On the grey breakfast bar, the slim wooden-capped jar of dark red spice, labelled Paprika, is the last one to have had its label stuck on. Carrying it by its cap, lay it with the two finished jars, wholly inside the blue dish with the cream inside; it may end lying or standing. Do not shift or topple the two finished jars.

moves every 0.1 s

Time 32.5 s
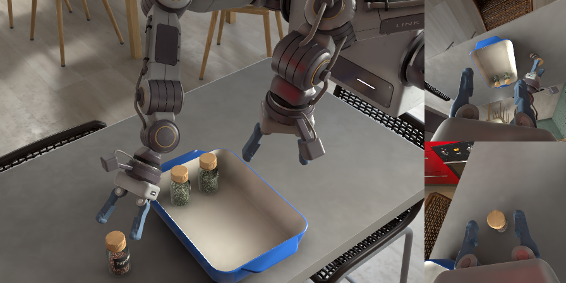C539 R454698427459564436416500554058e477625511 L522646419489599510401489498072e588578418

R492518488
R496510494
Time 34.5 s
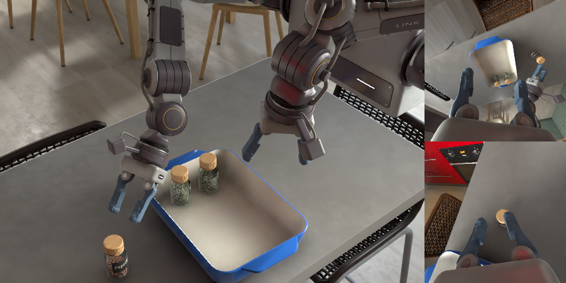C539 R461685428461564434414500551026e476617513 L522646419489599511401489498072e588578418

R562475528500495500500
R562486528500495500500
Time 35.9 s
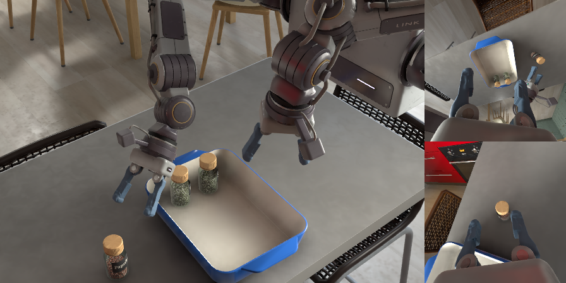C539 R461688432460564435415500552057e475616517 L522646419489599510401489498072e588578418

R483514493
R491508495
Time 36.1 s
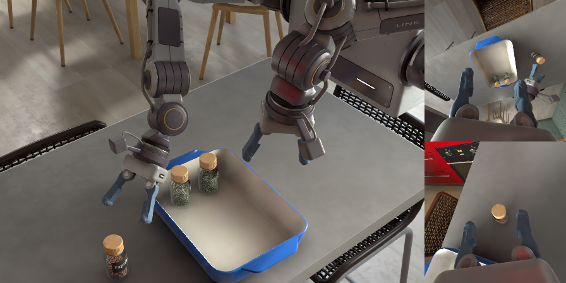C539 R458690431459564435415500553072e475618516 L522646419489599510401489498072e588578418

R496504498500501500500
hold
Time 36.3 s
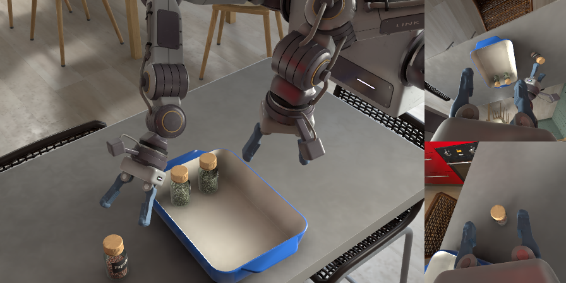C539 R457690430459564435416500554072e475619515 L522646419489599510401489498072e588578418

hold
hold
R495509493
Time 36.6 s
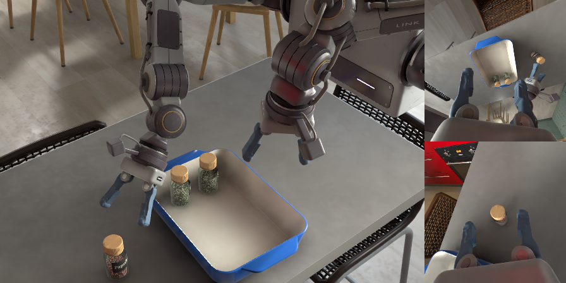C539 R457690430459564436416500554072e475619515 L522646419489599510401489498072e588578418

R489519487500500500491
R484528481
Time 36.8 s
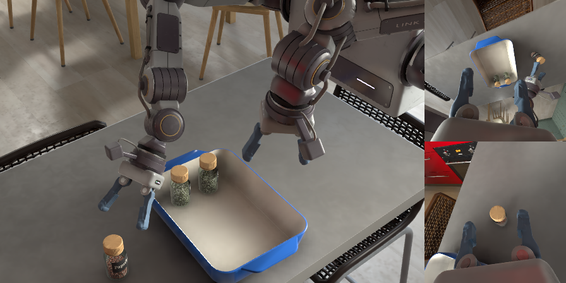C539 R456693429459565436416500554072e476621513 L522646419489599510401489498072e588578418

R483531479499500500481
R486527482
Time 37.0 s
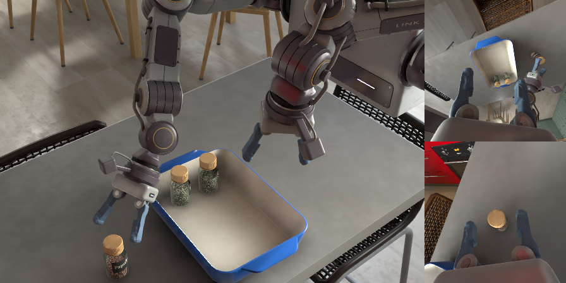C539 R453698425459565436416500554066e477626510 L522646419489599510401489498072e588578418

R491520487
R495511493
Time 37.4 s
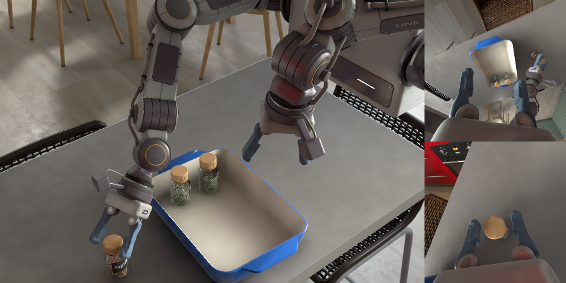C539 R451703422459564435416500554053e479631507 L522646419489599510401489498072e588578418

R500500499500500500469
hold
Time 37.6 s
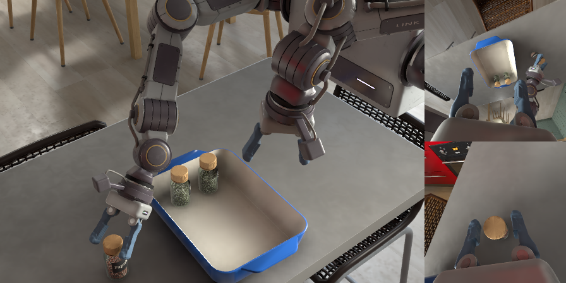C539 R451703422459564435416500554053e479632506 L522646419489599510401489498072e588578418

hold
hold
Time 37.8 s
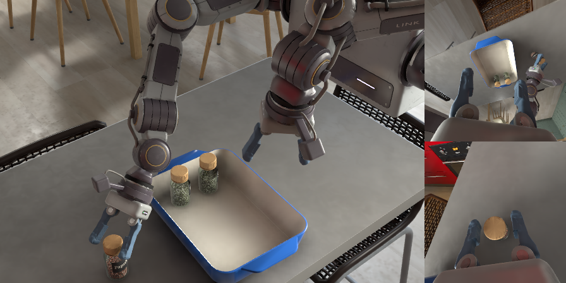C539 R451703422459564435416500554053e479632506 L522646419489599510401489498072e588578418

hold
hold
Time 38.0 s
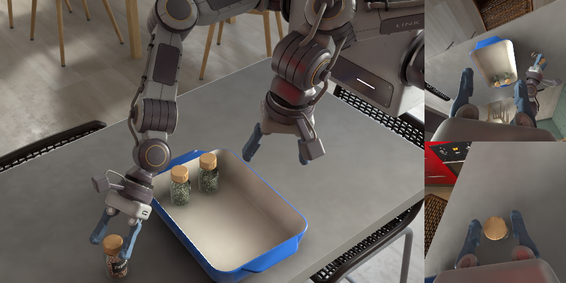C539 R451703422459564435416500554049e479632506 L522646419489599510401489498072e588578418

hold
hold
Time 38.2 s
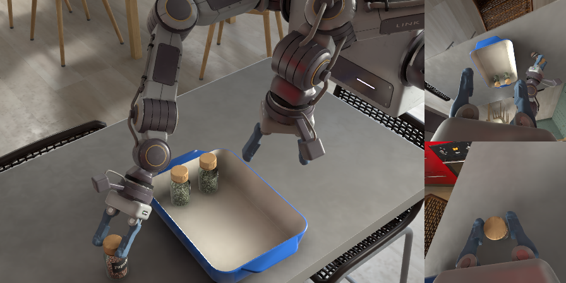C539 R451703422459564435416500554033e479632506 L522646419489599510401489498072e588578418

hold
hold
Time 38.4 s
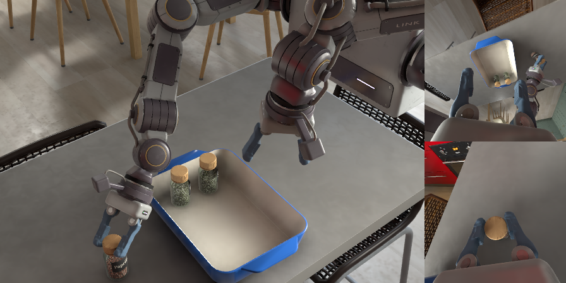C539 R451703422459564435416500554032e479632506 L522646419489599510401489498072e588578418

hold
hold
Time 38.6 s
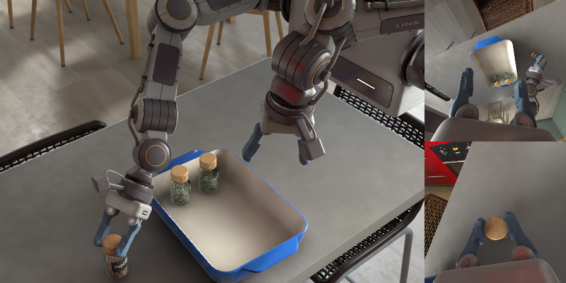C539 R451703422459564435416500554031e479632506 L522646419489599510401489498072e588578418

hold
hold
R501486501
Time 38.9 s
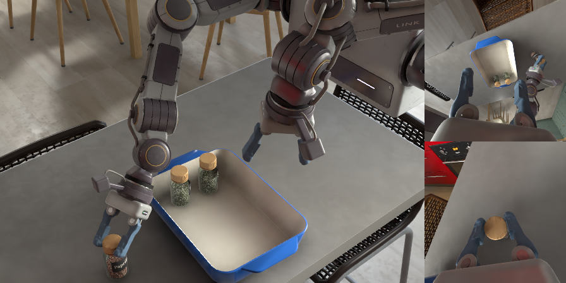C539 R451703422459564435416500554031e479632506 L522646419489599510401489498072e588578418

R504472502
R514454507500498500500
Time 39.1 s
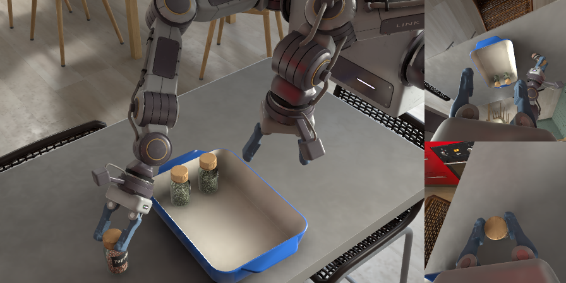C539 R451698422459564435416501554031e478629507 L522646419489599511401489498072e588578418

R526446513500497500500
R542449521500495500500
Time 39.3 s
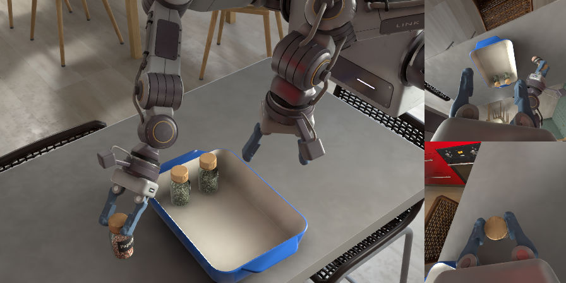C539 R456689425460564434415500552031e477622510 L522646419489599511401489498072e588578418

R554460527500495500500e499458521
R564475531501495500500e502467516
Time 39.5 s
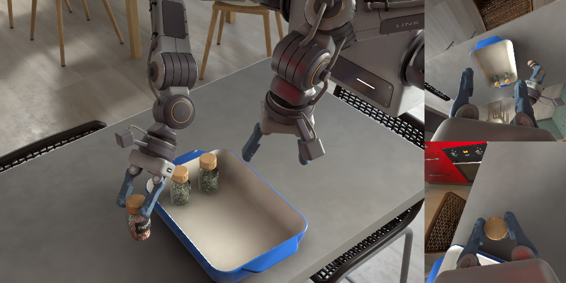C539 R465682429462564433413500550031e476615515 L522646419489599511401489498072e588578418

R568487533501495500500e504476508
R569500534501495500500e506486499
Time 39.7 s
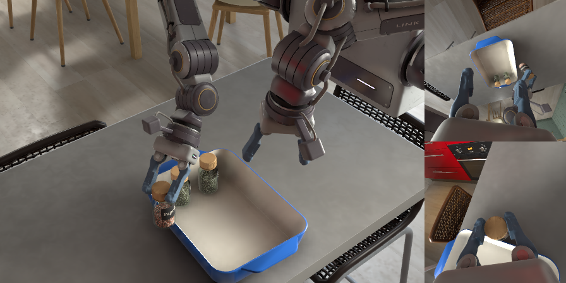C539 R477681435464564433412500547031e477611517 L522646419489599511401489498072e588578418

R566510533500495500500
R556519528500495500500
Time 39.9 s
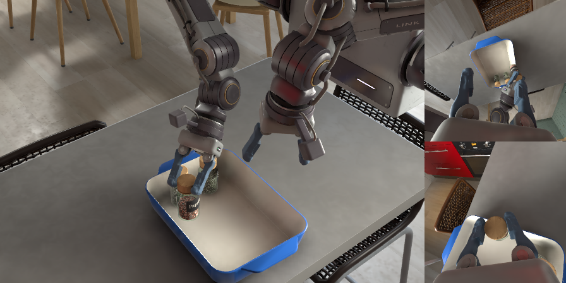C539 R487682440466564432411500545031e478609516 L522646419489599511401489498072e588578418

R543525521500496500500
R527526513500497500500
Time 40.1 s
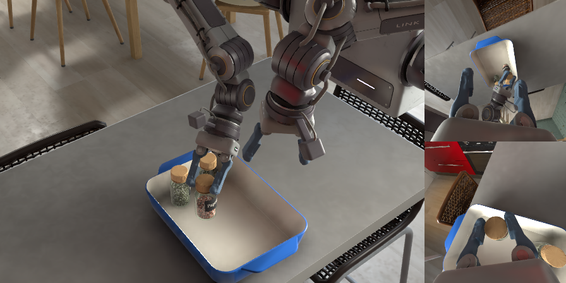C539 R494686443467564431410500543031e479610513 L522646419489599511401489498072e588578418

R514523507500498500500
R506515503
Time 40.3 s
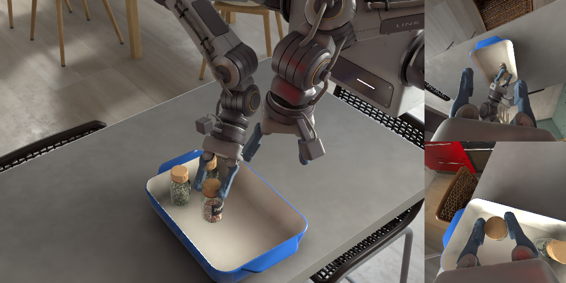C539 R496690444468564430409500542031e479613510 L522646419489599510401489498072e588578418

hold
hold
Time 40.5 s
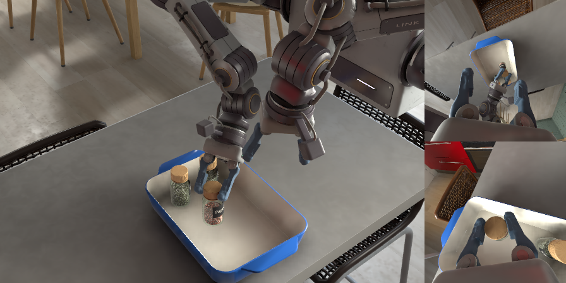C539 R497691444468564430409500542031e479614510 L522646419489599510401489498072e588578418

hold
hold
R500510500
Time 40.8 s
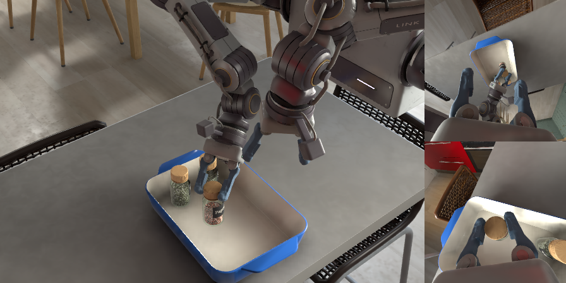C539 R497691444468564430409500542031e479614510 L522646419489599510401489498072e588578418

R500519500
R500526500
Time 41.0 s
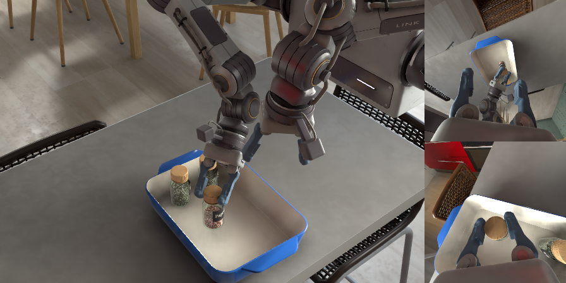C539 R497695444468564430409500542031e479616510 L522646419489599510401489498072e588578418

R500524500
R500519501
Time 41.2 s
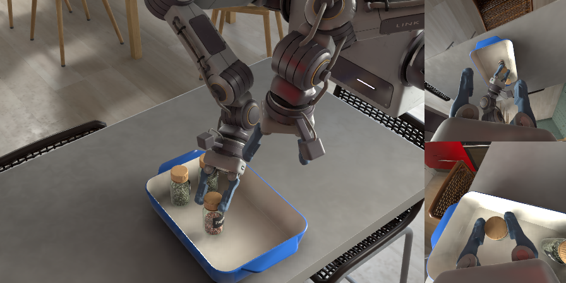C539 R497699444468564430409500542031e479620509 L522646419489599510401489498072e588578418

R500513501
hold
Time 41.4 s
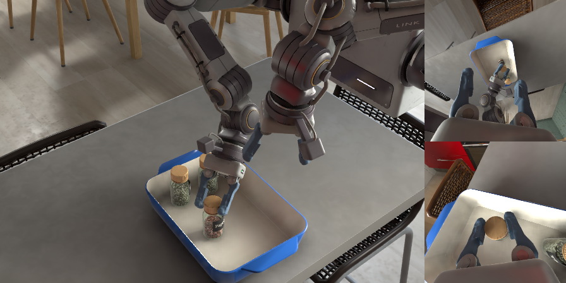C539 R497701444468564430409500542031e479621508 L522646419489599510401489498072e588578418

hold
hold
R500501500500500500518
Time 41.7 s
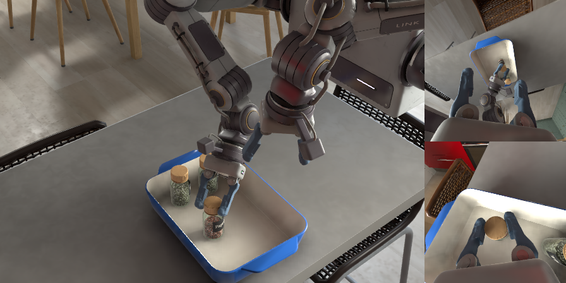C539 R497701444468564430409500542031e479622508 L522646419489599510401489498072e588578418

hold
hold
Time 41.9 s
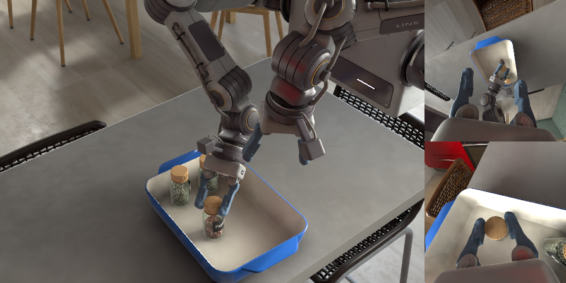C539 R497702444468564430409500542035e479622508 L522646419489599510401489498072e588578418

hold
hold
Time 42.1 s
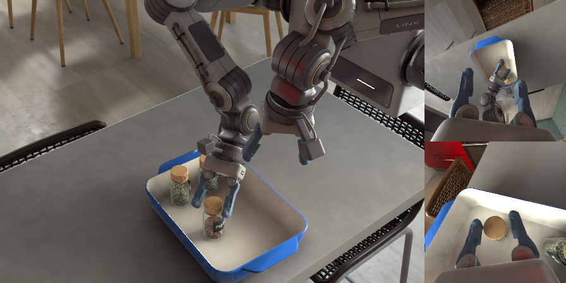C539 R497702444468564430409500542049e479622508 L522646419489599510401489498072e588578418

hold
R500498500500500500523
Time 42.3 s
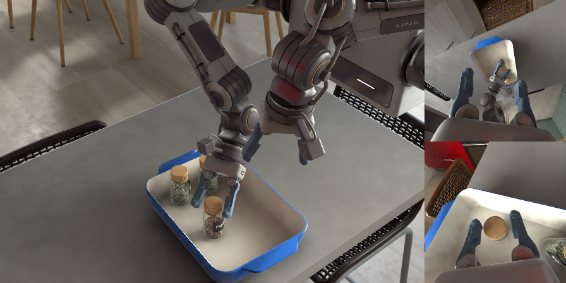C539 R497702444468564430409500542051e479622508 L522646419489599510401489498072e588578418

R500488501501500499500
R500475503502500499500
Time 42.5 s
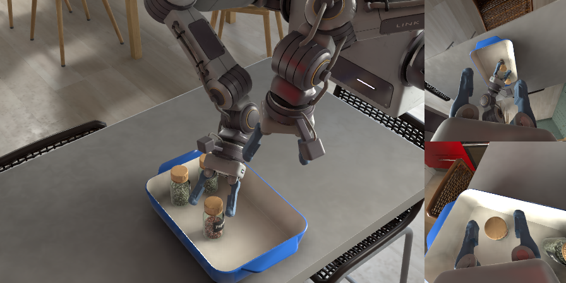C539 R497700444468565430409500542066e478621508 L522646419489599510401489498072e588578418

R500459507504500498500
R500448509504500498500
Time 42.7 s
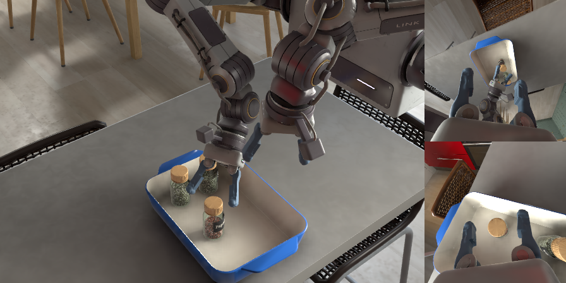C539 R497693446469566432409501541072e478617510 L522646419489599511401489498072e588578418

R500449511504500499500
R500458511504500499500
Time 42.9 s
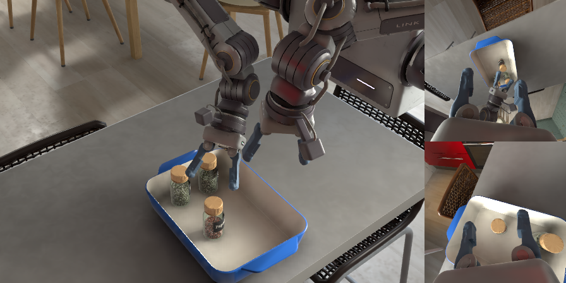C539 R497684448470568433409500541072e479610513 L522646419489599511401489498072e588578418

R500474508
hold
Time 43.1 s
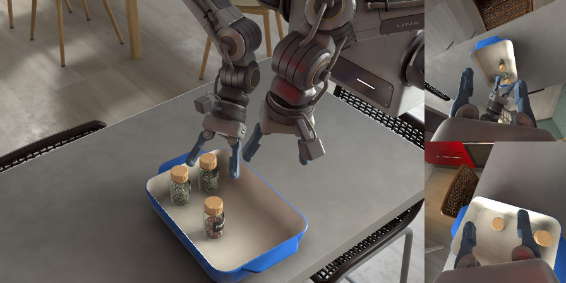C539 R497680449470569434409500541072e479606516 L522646419489599511401489498072e588578418

hold
hold
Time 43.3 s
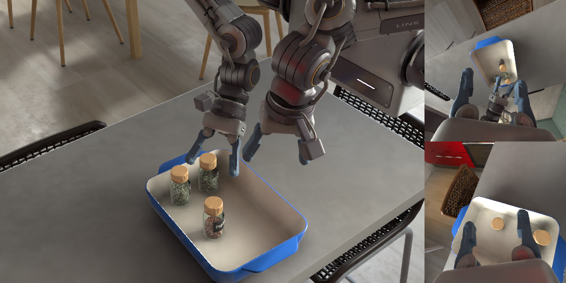C539 R497680449470569434409500541072e480605516 L522646419489599511401489498072e588578418

hold
hold
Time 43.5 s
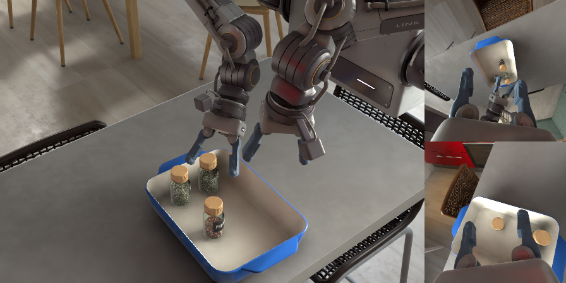C539 R497680449470569435409500541072e480605516 L522646419489599510401489498072e588578418

hold
hold
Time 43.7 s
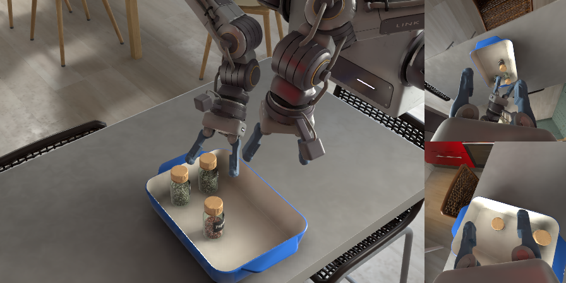C539 R497680449470569435409500541072e480605516 L522646419489599510401489498072e588578418

hold
hold
